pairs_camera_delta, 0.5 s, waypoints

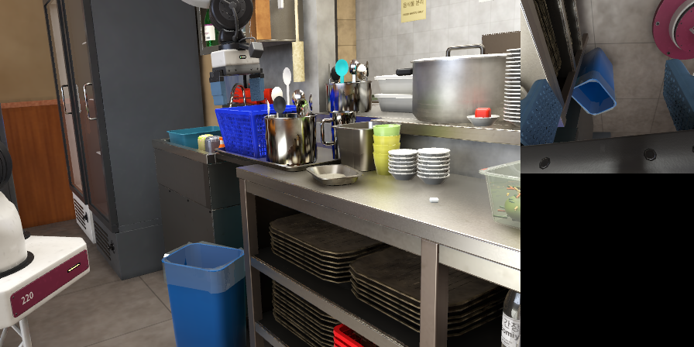R -47 -171 1055, 9 98 18, -77 19 -61, 94. Camera 1085, -6 -98 -21

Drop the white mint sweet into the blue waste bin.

position x=+24 y=+6 z=-13 rotation rx=-1.4 ry=-1.3 rz=-2.3
